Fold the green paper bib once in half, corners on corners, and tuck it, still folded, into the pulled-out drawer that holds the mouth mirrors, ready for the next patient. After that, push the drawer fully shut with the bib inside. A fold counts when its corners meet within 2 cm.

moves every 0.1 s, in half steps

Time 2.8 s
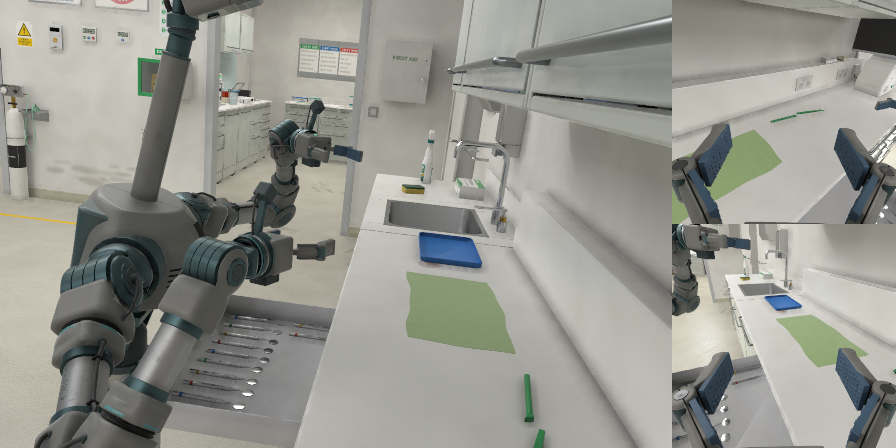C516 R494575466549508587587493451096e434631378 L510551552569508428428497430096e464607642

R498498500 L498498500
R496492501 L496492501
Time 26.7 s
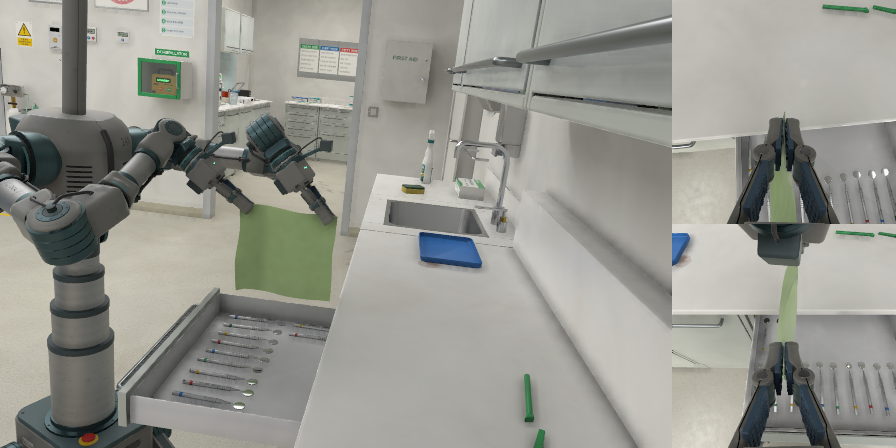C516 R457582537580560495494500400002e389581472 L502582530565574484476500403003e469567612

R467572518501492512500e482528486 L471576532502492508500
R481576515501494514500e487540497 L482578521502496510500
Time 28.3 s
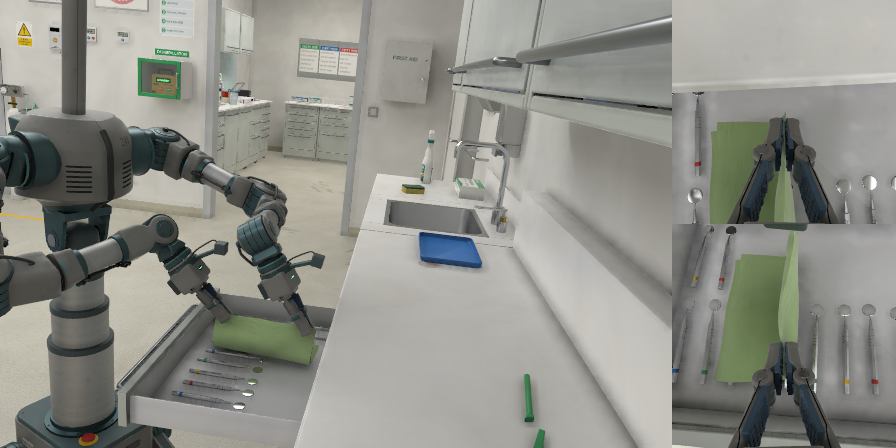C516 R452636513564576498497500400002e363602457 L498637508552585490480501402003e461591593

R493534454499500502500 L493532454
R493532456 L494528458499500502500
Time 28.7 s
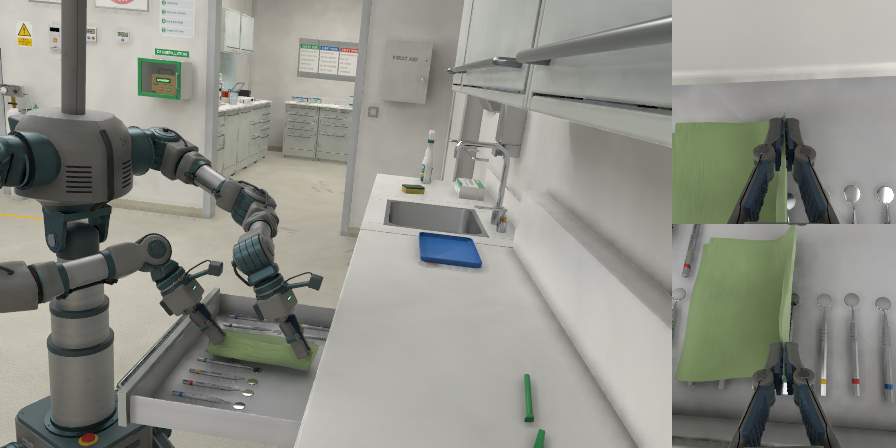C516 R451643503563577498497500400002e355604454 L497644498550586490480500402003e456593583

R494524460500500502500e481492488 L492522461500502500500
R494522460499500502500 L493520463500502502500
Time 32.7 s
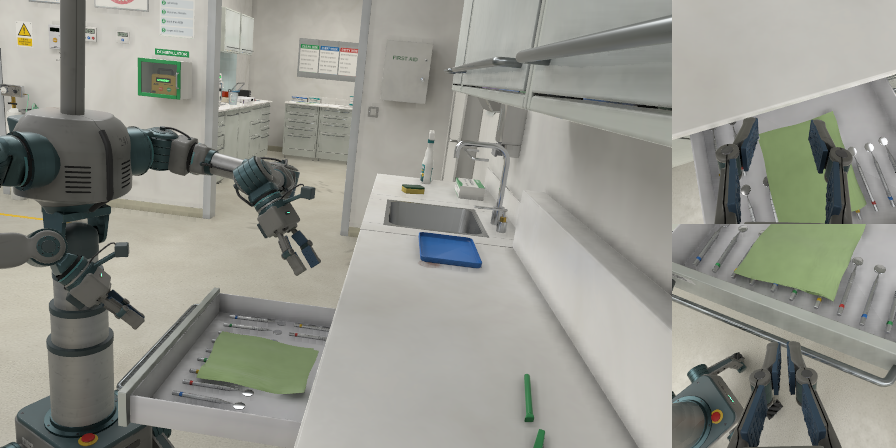C516 R411634499568570523532500405006e308588442 L495603520559574469454499411054e469579615

R498554511501486496494 L502484602498520492506
R498566509501488496500 L502488602496520493500
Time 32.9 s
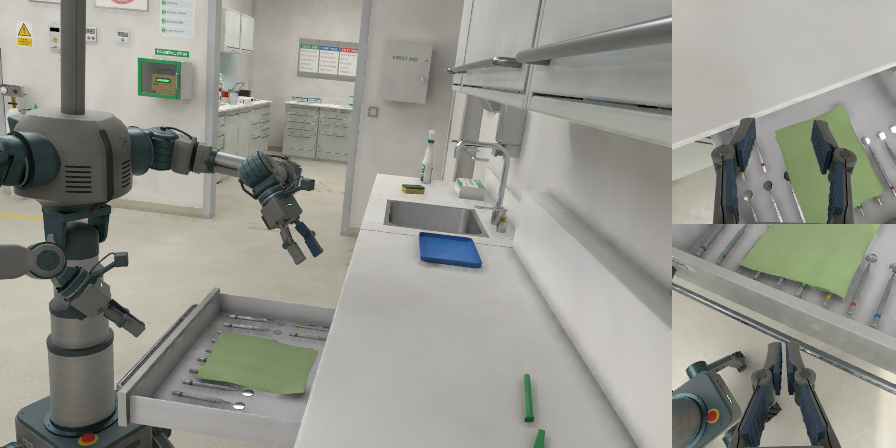C516 R411640500568568527537500407000e308589443 L495601531559572463448500415060e469579628

R498568507501492498500 L501490597497518495500
R498542507 L501494562499512496500
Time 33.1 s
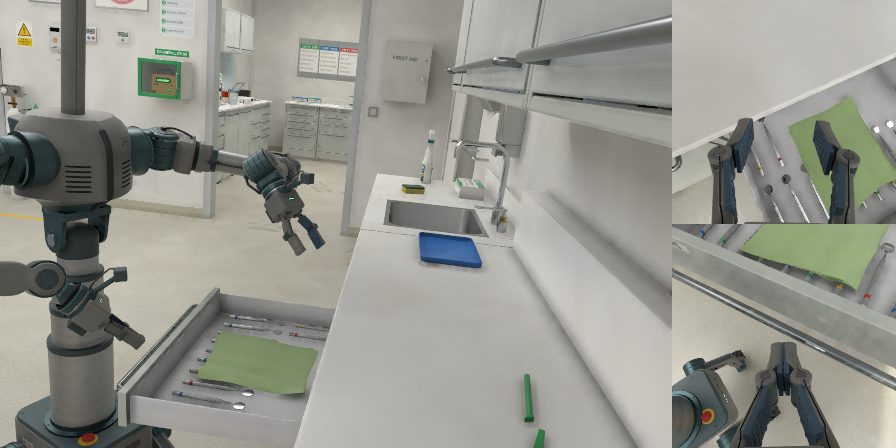C516 R411648500568567530540500408000e308592444 L495600541558570458442500418060e467579641

R499512502500498500500 L499498523
hold
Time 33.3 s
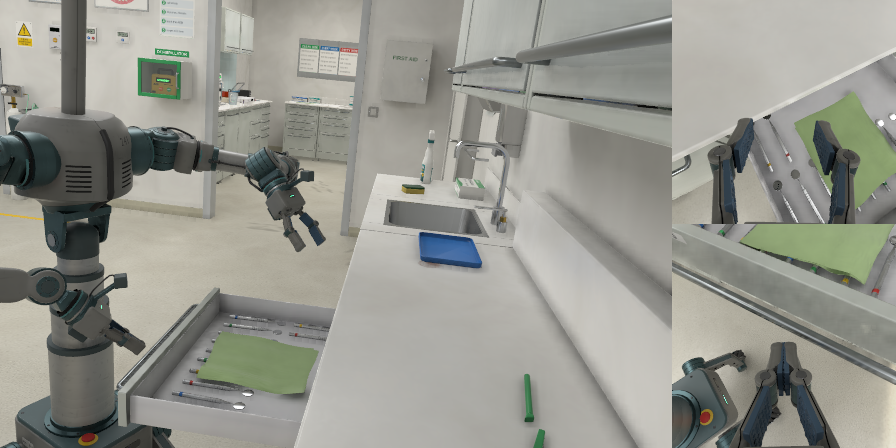C516 R411650501567567530541500409000e308593444 L495600544558569457440500420060e467579645

R498498499
hold
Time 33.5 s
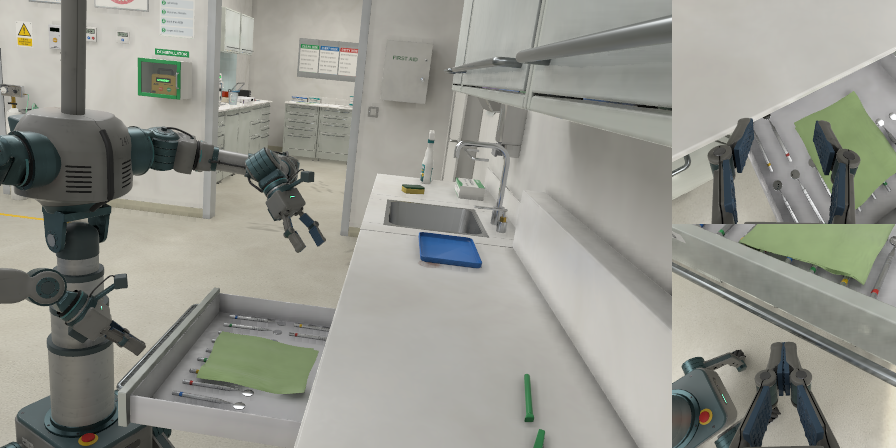C516 R411650501567567530541500409000e308593444 L495600544558569457440500420060e466579645

hold
L500498500
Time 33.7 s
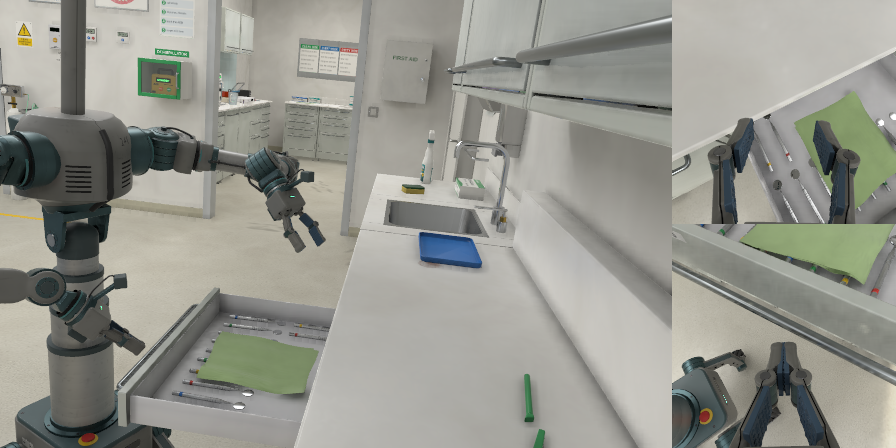C516 R411650501567567530541500409000e308593444 L495600544558569457441500420060e466579645

hold
hold
hold
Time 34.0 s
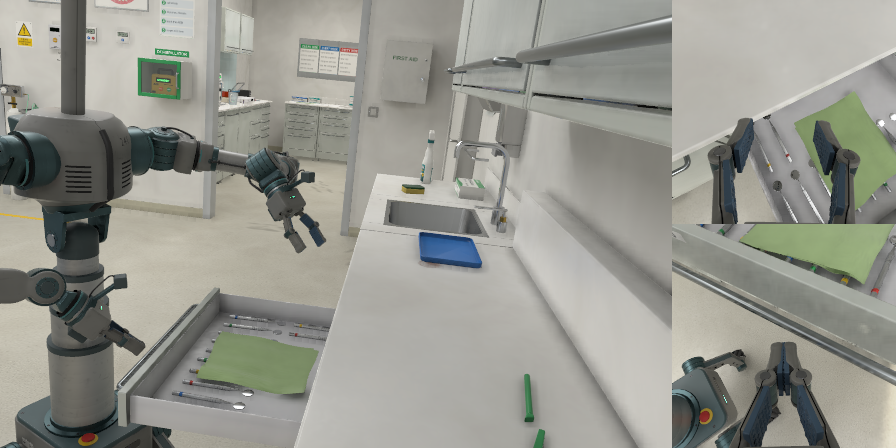C516 R411650501567567530541500409000e308593444 L495600544558569457441500420060e467579644

R519506502
R539514501
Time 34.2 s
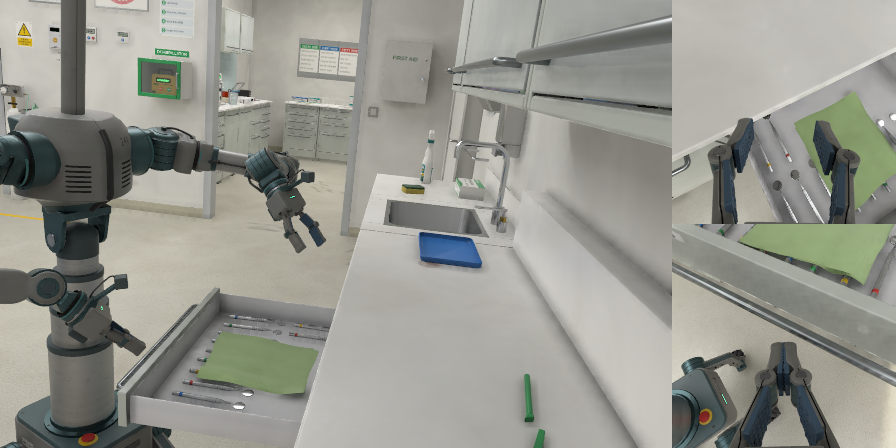C516 R412651501567567530541500409000e309594444 L495600544558569457441500420060e467579644

R549510498
R552502495500502498500
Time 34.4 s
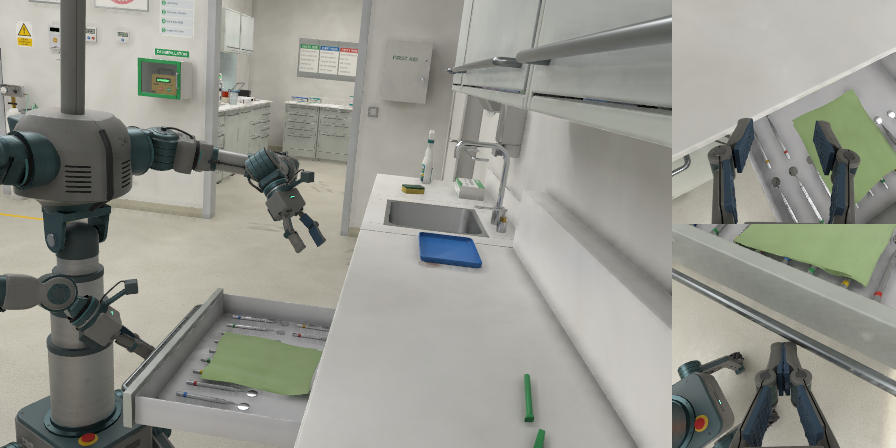C516 R417653500567568531541500409000e314596444 L495600544558569457441500420060e467579644

R560496493e555508499
R568496492
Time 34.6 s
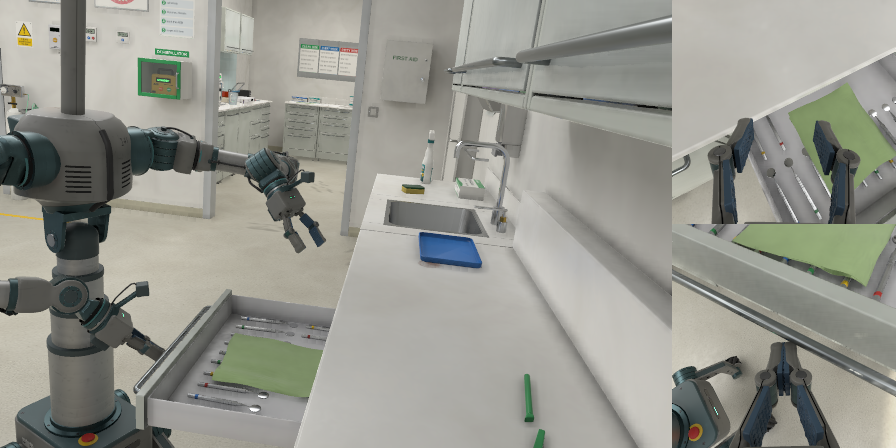C516 R423653500568567530541500409000e319597444 L495600544558569457441500420060e467579644

R584494490
R594494489
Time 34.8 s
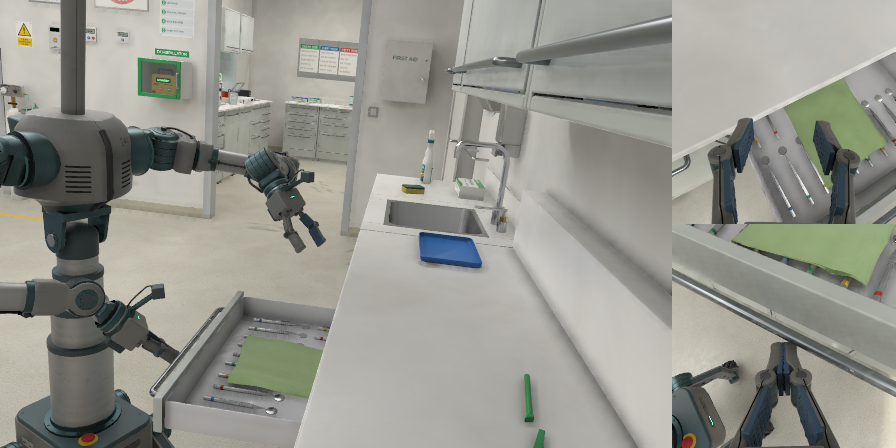C516 R432653499567567530541500409000e327598444 L495600544558569457441500420060e467579644

R604492487
R606492486
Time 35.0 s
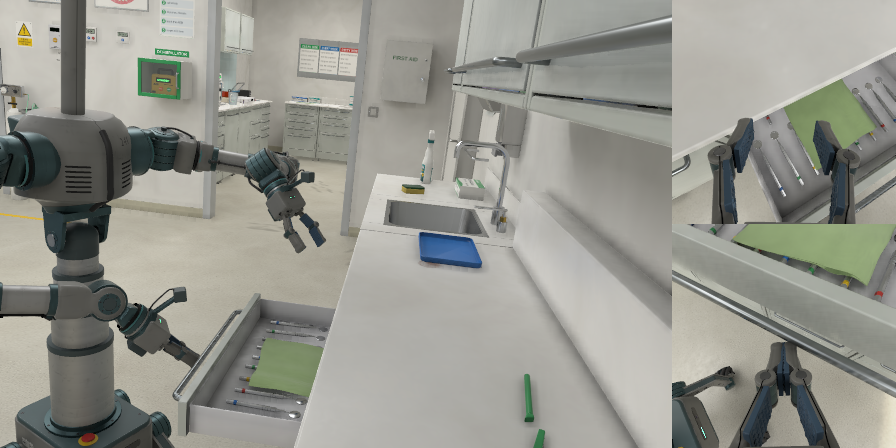C516 R443653497567568530541500409000e337599446 L495600544558569457441500420060e467579644

R610492485e596492522
R610492487
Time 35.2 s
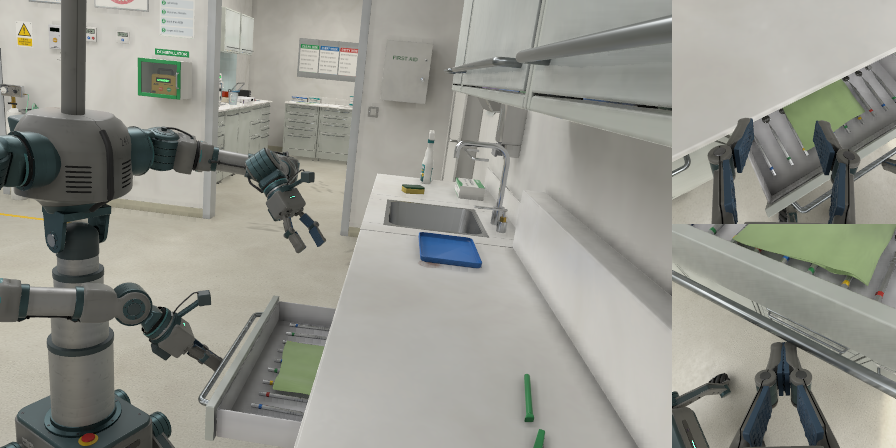C516 R455653496567568530541501409000e347598448 L495600544558569457441500420060e467579644

R608492486
R606492486
